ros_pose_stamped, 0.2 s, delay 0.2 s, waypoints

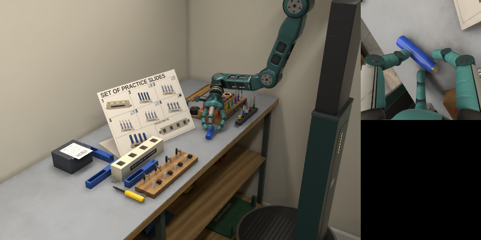R 364 187 31, -17 49 -86, 29 -81 -51, 48, tips 0 -32 152, 28 16 152, -28 16 152. Base. Camera -463 1611 922, 51 -73 -46, -82 -57 -2
pose: {position: {x: 0.3637, y: 0.1872, z: 0.0309}, orientation: {x: -0.950, y: -0.162, z: 0.044, w: 0.263}}
gripper: {position: 0.0481}
thumb: {thumb_x: 0.0000, thumb_y: -0.0322, thumb_z: 0.1521}
index: {index_x: 0.0279, index_y: 0.0161, index_z: 0.1520}
middle: {middle_x: -0.0282, middle_y: 0.0163, middle_z: 0.1520}
base: {forward: 0.0000, left: 0.0000, turn_left: 0.000}

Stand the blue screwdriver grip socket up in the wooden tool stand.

pose: {position: {x: 0.3635, y: 0.1872, z: 0.0257}, orientation: {x: -0.949, y: -0.166, z: 0.044, w: 0.263}}
gripper: {position: 0.0431}
thumb: {thumb_x: 0.0000, thumb_y: -0.0282, thumb_z: 0.1521}
index: {index_x: 0.0249, index_y: 0.0141, index_z: 0.1520}
middle: {middle_x: -0.0252, middle_y: 0.0143, middle_z: 0.1520}
base: {forward: 0.0004, left: 0.0000, turn_left: 0.000}
